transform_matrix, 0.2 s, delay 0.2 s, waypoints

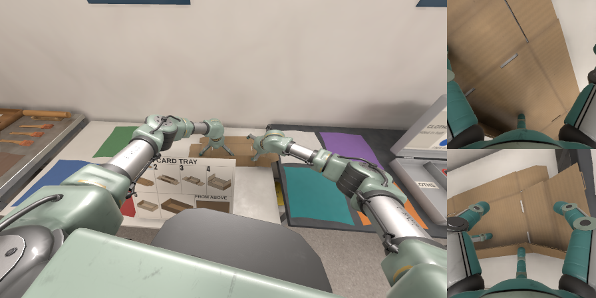R 660 -51 884, 56 19 -81, -42 -77 -48, 120, tips 0 -66 147, 57 33 147, -62 35 145. L 670 172 815, 33 5 -94, 93 14 33, 142, tips 0 109 127, 96 -55 128, -95 -55 129. Base. Head 12 50. Camera 98 15 1505, 63 13 -77, 21 -98 0
right matrix: 0.714 -0.421 0.559 0.660 -0.607 -0.771 0.194 -0.051 0.349 -0.477 -0.806 0.884; gripper: 0.120; thumb: 0.000 -0.066 0.147; index: 0.057 0.033 0.147; middle: -0.062 0.035 0.145
left matrix: -0.146 0.933 0.329 0.670 0.989 0.138 0.048 0.172 -0.001 0.333 -0.943 0.815; gripper: 0.142; thumb: 0.000 0.109 0.127; index: 0.096 -0.055 0.128; middle: -0.095 -0.055 0.129
base: 0.000 0.000 0.000
head: 0.208 0.873

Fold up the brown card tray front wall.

right matrix: 0.711 -0.418 0.566 0.672 -0.606 -0.772 0.192 -0.050 0.357 -0.479 -0.802 0.876; gripper: 0.104; thumb: 0.000 -0.067 0.147; index: 0.058 0.033 0.147; middle: -0.048 0.027 0.147
left matrix: -0.141 0.923 0.357 0.668 0.989 0.115 0.095 0.176 0.046 0.367 -0.929 0.799; thumb: 0.000 0.110 0.127; index: 0.092 -0.054 0.131; middle: -0.086 -0.057 0.134
head: 0.206 0.872
